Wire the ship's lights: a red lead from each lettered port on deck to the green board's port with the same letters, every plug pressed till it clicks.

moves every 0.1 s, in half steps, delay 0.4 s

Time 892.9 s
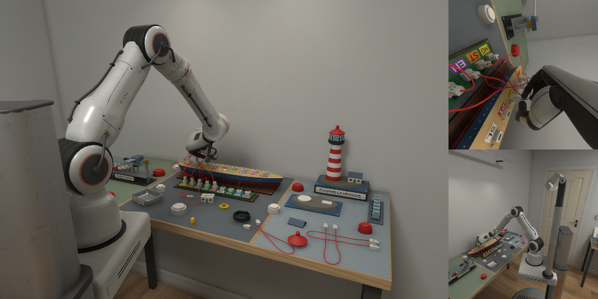C517 R477610586529570566411496544000t525552655i526581657m509562605r486558594l470555585e448491470

R500506498t500501499i501497498l500500499
R498508498t501507496i502490496m500500497r500500496l500501497
R498508498t502513492i503484492m500499495l501500496
R498512496t503518490i504481489m500500495r500500496l501501496
R500514496i504481489m500500495r500500496l501501496
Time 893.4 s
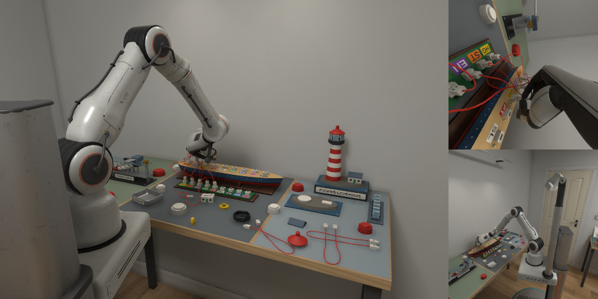C517 R477611586529570566411496545000t524557655i525582657m509562605r486558594l470555585e448492470

R500514496m500500496r500500496l501501496
Rm500500496r500501496l501501497
Ri496482490m500500496r500501496l500501497
Rm500500496r500501496l500501497
Rt505517491m500500497
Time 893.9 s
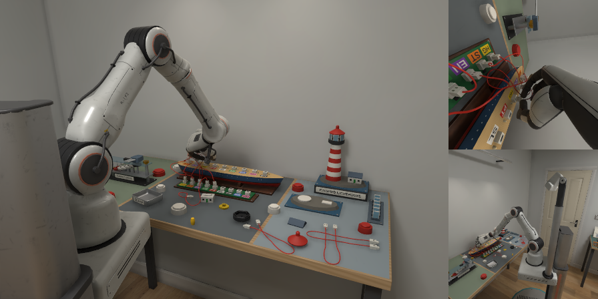C517 R477611586529569566411495545000t524557654i531582657m509562599r486557589l470556580e449492470

R500504500t505511494i496486492m500500501r500500501l501499501
R500500500t504499498i495496496m500500508r500497504l501497504
R500498500t503492500i495503499m500499511r499499509l500498508
Rt503491500i497505500m500501509
Rt502492501i498506501m500501505r500501505
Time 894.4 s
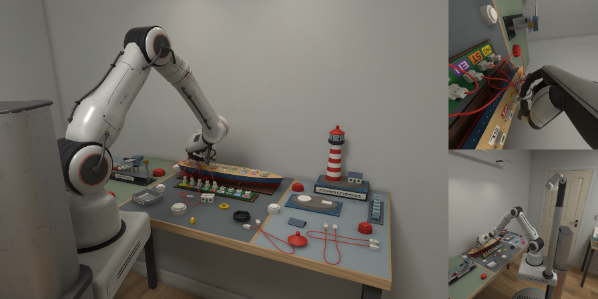C517 R476612586529570566411495545000t521557654i533582657m509562593r486558583l470558574e449492470

R500496498t500497501i498503501r500500503l501500502
R498494500i499500500l501500502
R496492500
R496492500
R498492500
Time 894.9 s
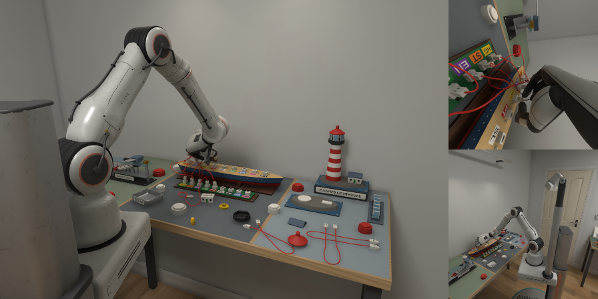C517 R477612586529570565411496545006t525547654i526586656m509562605r486557592l469555583e448492470

hold
hold
hold
R496478494502500500500t500502499i500498499
R493456488504500498500t501507498i501494498m500500497r500501497l500501498
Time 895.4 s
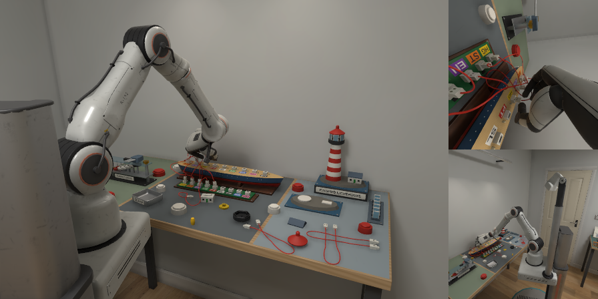C517 R476610586529570565411496545007t524547655i525587657m509562605r486557594l470555584e448492470

R489432483506498494500t500503499i500498499m499500500r500500499l500501500
R485422483507494487500t501506498i501494498m500500497r500500497l500500498
R479422490510482473500t499497501i499502501m500500502r500500502l500499501
R478436496511468459500r500500502
R480462506510460453500i499503502r500500502
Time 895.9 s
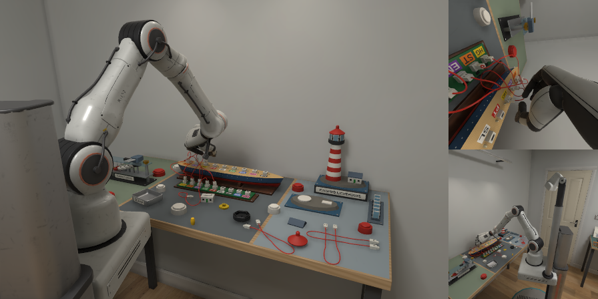C517 R475604585530568567410496544000t525551654i526583655m509562603r486557592l470556583e446489467

R485482511508458451500
R487496515506458451500
R487498515506456451500
R489500513506456453500
R489500513508456453500
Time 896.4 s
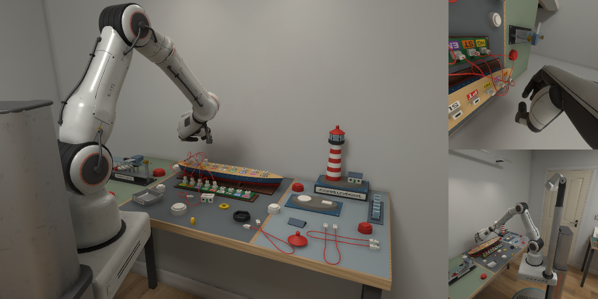C517 R470587585531551581405524521004t524549654i525585657m509562605r486557594l469555584e439480458

R489500513508456453500
R491500515509456455500
R493502513507456455500
R493502513507456455500
R493500515509456455500
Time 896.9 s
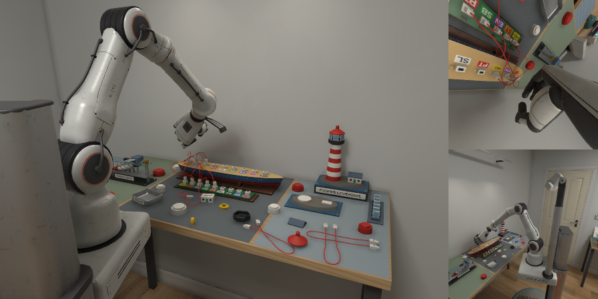C517 R466586590512534593425565487004t524548654i525585657m509562605r486557594l469555584e438482461

R493500515509454457500
R493500515507454457500
R495500516507454457500
R493500517507454457500
R493502517507454457500
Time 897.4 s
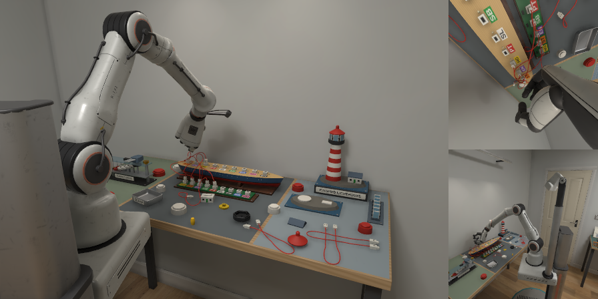C517 R462587595483527595470590469004t524548654i525585657m509562605r486557594l469555584e438484464

R493500519507454459500
R493500519507452459500
R493498519507452459500
R491498517507452459500
R491500519505452460500
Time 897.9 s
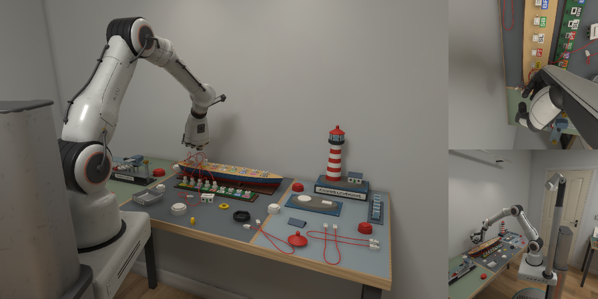C517 R459588599453535581523594474004t524548654i525585657m509562605r486557594l469555584e438487469

R492500521505452460500
R490500521505452460500
R489498519505452460500
R489500519503452460500
R488500521503452460500
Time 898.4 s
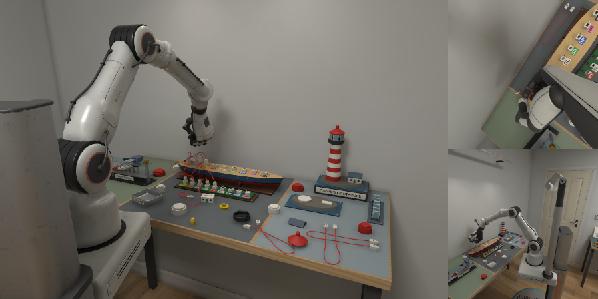C517 R457590603436553556564577500004t524548654i525585657m509562605r486557594l469555584e438490474

R486500521503452460500
R485502519501452460500
R486502521501450460500
R484504521499450460500
R482506521499452458500
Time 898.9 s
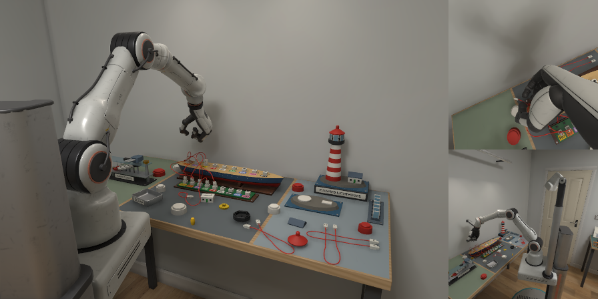C517 R454592608442577526579547538004t524548654i525585657m509562605r486557594l469555584e435495480

R482508521499452460500
R483508519497458466500
R485512517496466472500
R487516513498476480500
R489520509499484488500
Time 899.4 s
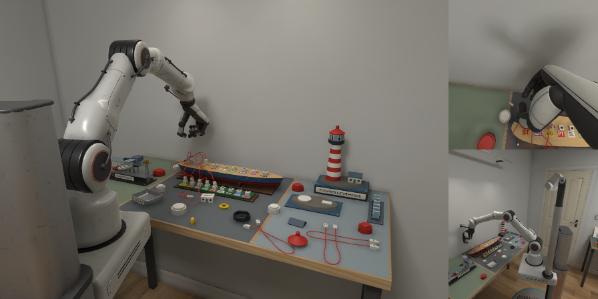C517 R451594613469595502564519574004t524548654i525585657m509562605r486557594l469555584e431499485

R496512504
hold
hold
hold
R497478492502498498500t500498500i500502499
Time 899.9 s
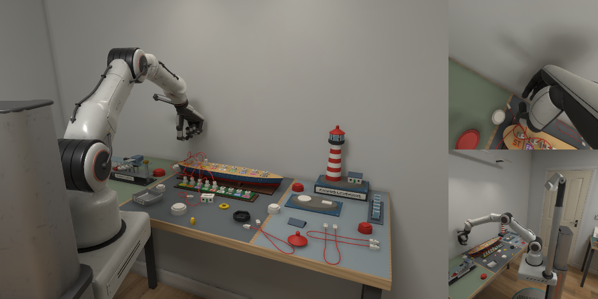C517 R449599617490599493546511588004t524548654i525585657m509562605r486557594l469555584e427504490

R497460484502494498500
R494450472498480496500
R493460460491466493500
R493472456487452491500
R491484457485444491500
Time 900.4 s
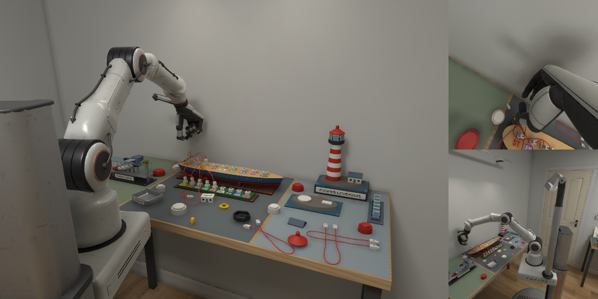C517 R449597616491599494545510589006t524547654i525586656m509562605r486557594l469555584e427504490

R491494461487442493500
R491500467490440495500
R494508474494438496500
R497514482498436496500
R497518490502438498500
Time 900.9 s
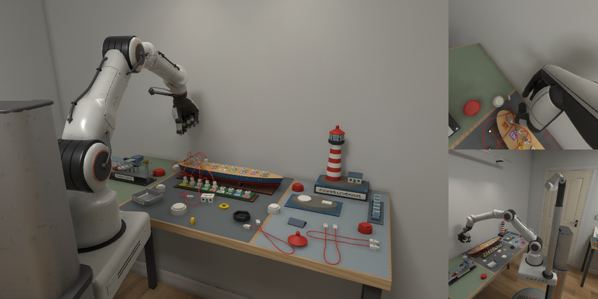C517 R447589606503599484508516598007t524547654i525587656m509562605r486557594l469555584e428497484

R498520498504438500500
R500526506508438501500
R501532514514438501500
R504538522520438500500
R506544528524440502500
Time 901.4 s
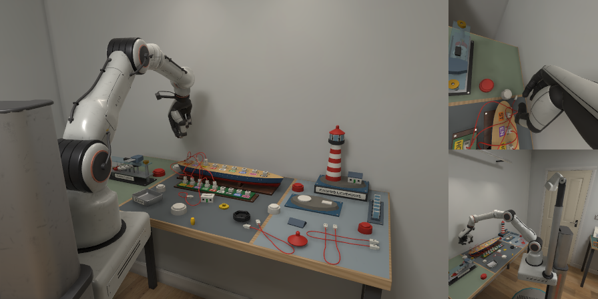C517 R446592601517598488452518586007t524547654i525587656m509562605r486557594l469555584e431498484

R509552535526444504500
R509562539530446502500
R509570539528458502500
R509570533522470502500
R506558522512484501500
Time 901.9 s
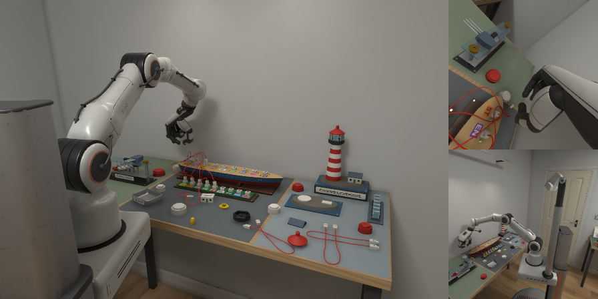C517 R447602609517597517412507547007t524547654i525587656m509562605r486557594l469555584e437508491

R503544510
R500520502
R500504498500500500500
hold
hold
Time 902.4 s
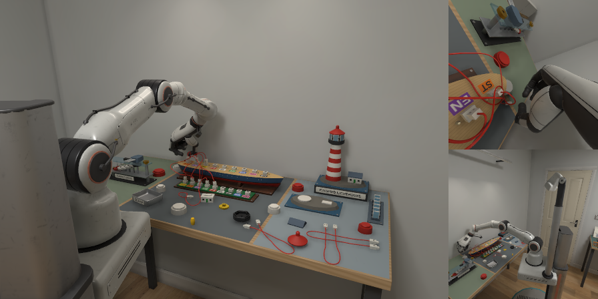C517 R448619619508592538402500519007t524547654i525587656m509562605r486557594l469555584e443528499

R502512498
R504526498
R506540498500498500500
R506544498
R504538500
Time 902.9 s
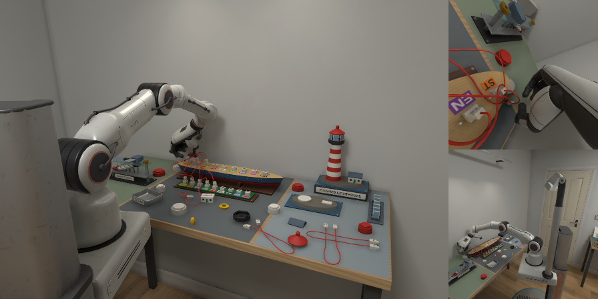C517 R448621619508592538402500519007t524547654i525587656m509562605r486557594l469555584e443531499

R500524502502500500500
R498516498
R500508496
R500502498i500500501
hold
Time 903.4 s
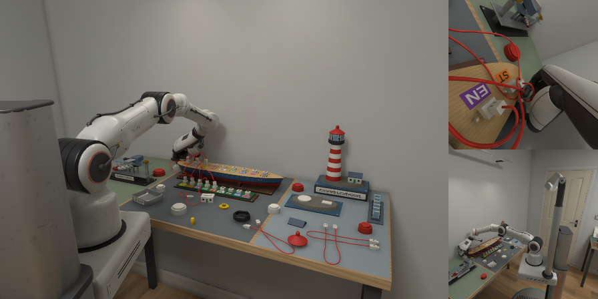C517 R449631620507592538402500518007t524547654i525587656m509562605r486557594l469555584e445538501

Rt501500500
Ri499501501
Rt501503500i500498501
Rt500505500i500496501
hold
Rt499503500i500496500
Rt500503500i501495500
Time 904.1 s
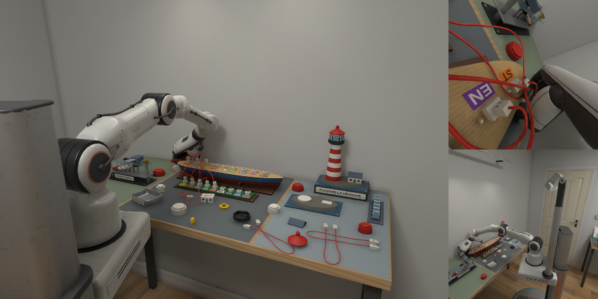C517 R449633620507592539402500518007t525546654i525586656m509562605r486557594l469555584e445539501

Rt500503500
Rt500503500i500499501
Rt500501499i500499499r500500499
Rt500503498i500496498m500500497r500501497l501501497
Rt501505497i501494497m500499495r500500496l501501496
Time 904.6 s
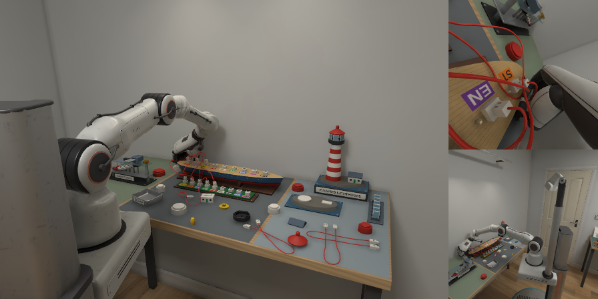C517 R449633620507592539402500518000t524552655i526582656m509562605r486557594l469555584e445539501

Ri501494498r500500496l502501496
Rm500500495r500500496l501501496
Rm500500495r500500496
Rm500500496r500501496l500501497
Rm500500496r500501496l500501497
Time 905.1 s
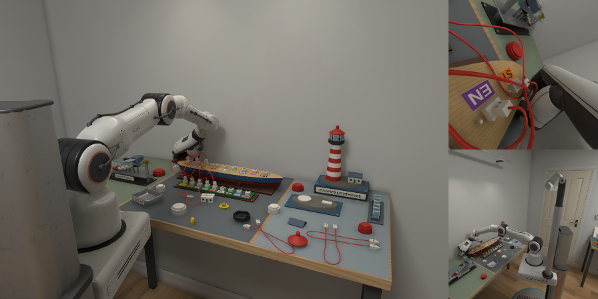C517 R449633620507592538402500518000t525554654i526580656m509562602r486558591l470556582e445539501

R502500496m500500496r500501496l500501497
R502494496m500500496r499501496l500501497
R500482496m500501496l500501497
R498466498t500503499r499502498l500501498
R498456498t499501500i500498499m500502499
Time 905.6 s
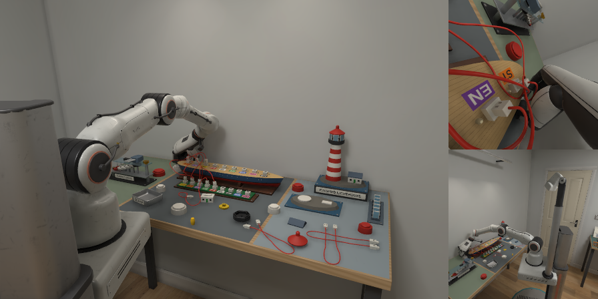C517 R449633620507592539402500518000t525554653i526580656m509561595r486558585l470558576e445539501

R500470498m500501502r500501501l501499502
Rt500501500m500500503r500500502l501499503
Rt500502499m500499503r500500502
Rm500500502r500500502
Rm500500502l501499501
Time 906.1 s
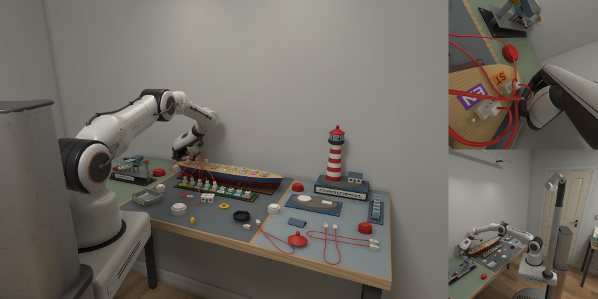C517 R449627620507592539402500518000t525554654i526580656m509563590r485560580l469559572e444535500

R500496498
R506486500
R514474501
R524462498
R532454494
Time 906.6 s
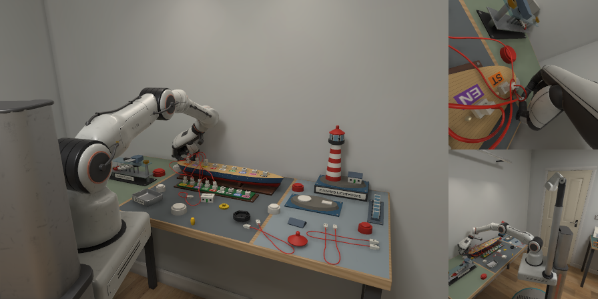C517 R449626620507592538402500518000t525553654i526580656m509563594r486560584l469558575e444535500

R541450487
R548448478
R552450468
R551454462498502500500
R549456458498514500500i500497499
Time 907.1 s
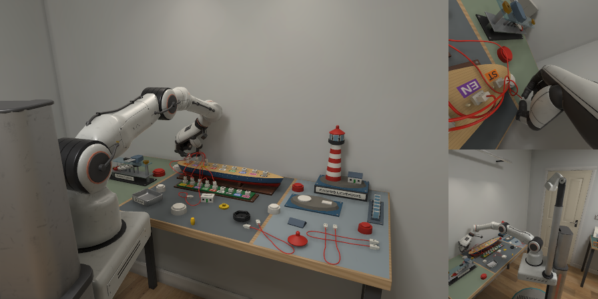C517 R454618620507592539402500518000t525553654i526580656m509563594r486560584l470557576e446534499

R543462455500526500500t500503499i501496499m500500498r500500498l500501499
R531470459500528500500t500504499i501496498m500501497r500501497l500501498
R521480464498526500500i501495498m500501497r500501497l500501498
R518484469498526500500t501505498m500501497r500501497l500501498
R518482469500526498500
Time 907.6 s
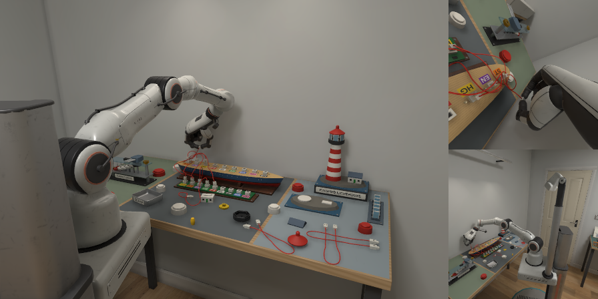C517 R468606611509592538403500522000t525553654i526580656m509563594r486560584l470557576e451523493

R521478464500526498500i501494497
R521478460500524500500t500505498
R519482464500516500500
R512488475
R505492488500502500500
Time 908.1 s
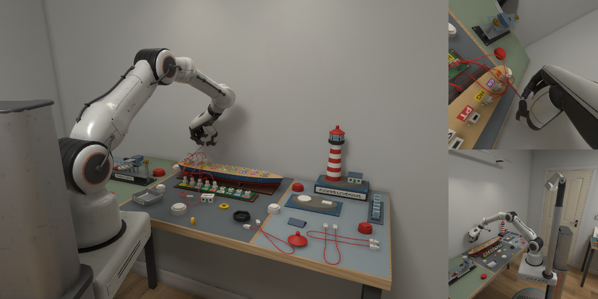C517 R476600602518592534412500547000t525554654i526579656m509564590r486561580l469559573e449504482

Rt500504499i501495498r499501499
Rt500502500i500497499r499500500
Ri500498499m500499502r500499502l501499502
Rt500502499m500499503r500499503l501499503
Rm500499504r500499503
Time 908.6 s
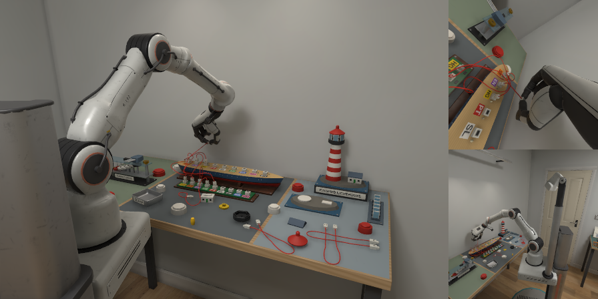C517 R480596594522592532418499558000t525554654i526579656m510564589r486561580l469559573e447496475

R508496497l501499502
R532488494502504498500
R557480490504510498500
R575474488506518500500
R587472485510530501500
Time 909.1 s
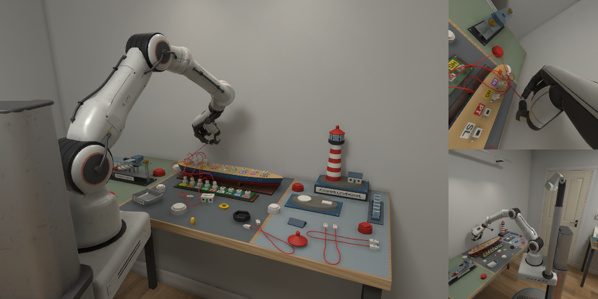C517 R480596594522592532418500558000t524553655i526580657m510563592r486560583l469558575e447496475

R598470476512544505500
R594472467515556509500t500503499i501496498m500500501
R581478458515562511500m499500500l500501500
R566484451513564511500t500504498i501495497m500501498r500501498l500501498
R556488448511566513500t501505498m500501497r500501497
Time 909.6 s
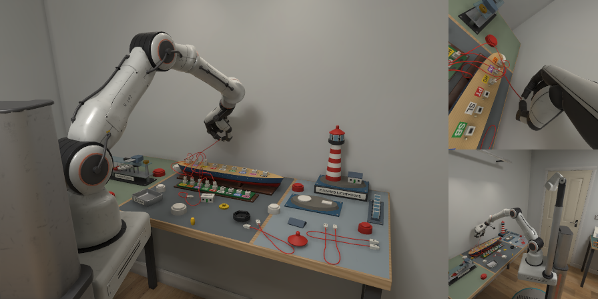C517 R497591592528590532428497569000t524553654i526580657m510562594r486559584l469557576e451495472

R548492444511566513500i501495497m500501497r500501497l500501498
R544494444509566513500i501494497m500501498r500501498l500501498
R540494449509564511500t500505498m500500498r500501498
R533494457509556509500
R527496460507550508500
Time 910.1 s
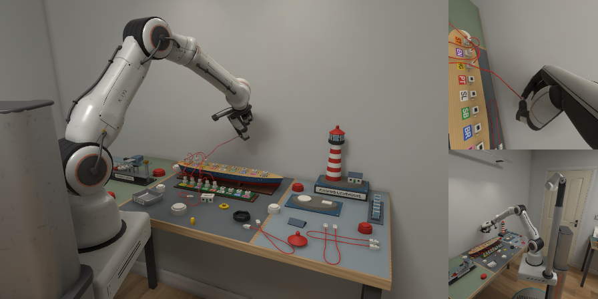C517 R519586580533591525478481596000t524553654i526579656m509563592r486560582l469558574e450487461

R523494464506546506500
R519496466504542506500
R517498467504540506500
R517500465505540508500
R516500453505550510500
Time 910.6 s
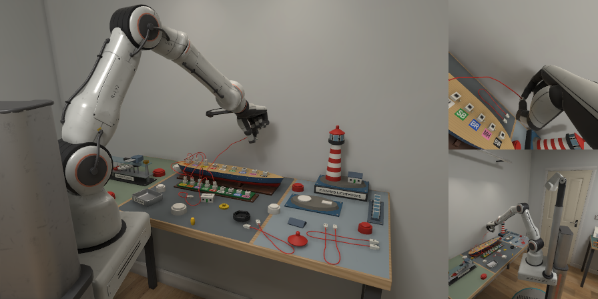C517 R530585567533593515534474590000t524554654i526579656m509564589r486561580l468559572e445482456

R516502443505562512500
R509504435505566512500
R503508432503566512500
R495510430501566514500
R492510428501566514500
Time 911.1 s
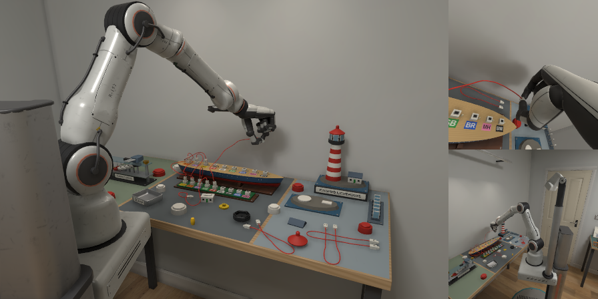C517 R536585556530595508570473566000t524554654i526579656m509564589r486561580l468559572e442480455

R490512425499566514500
R490514421495566516500
R487514415491566517500
R481520407489564519500
R465530406485554519500
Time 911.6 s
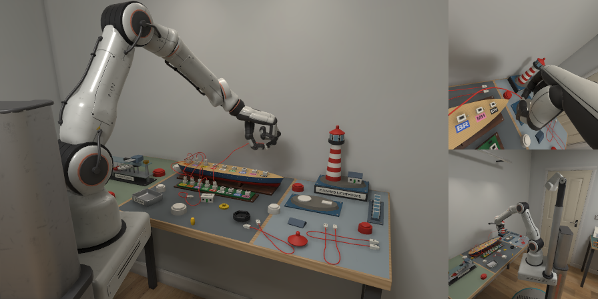C517 R537588537519598498598482510000t524554654i526579656m509563589r486561580l468559572e440480456

R447540408481542519500
R428546419477524520500
R419550432475506518500
R411554437475496518500
R407558441477490516500
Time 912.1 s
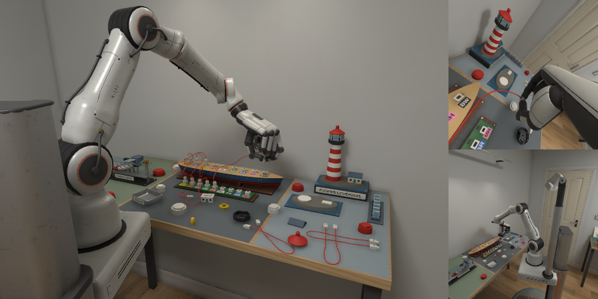C517 R531593513499599488588495454000t524554654i526579656m509563589r486561580l468559572e444482458

R408558447477488516500
R406560453475486516500t501504498i501495498
R412560473477484514500t501505498
R417558490479482512500
R430550503483482511500
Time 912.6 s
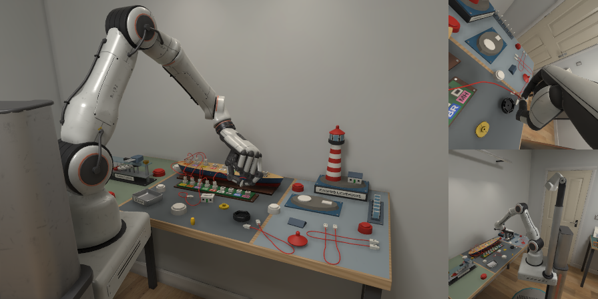C517 R508607493484594469586498448000t524554654i526579656m509563589r486561580l468559572e441482459

R443544510487484509500
R457534509490486507500
R468524506494490504500
R484516503498496502500
R496514500t500503499i501496498
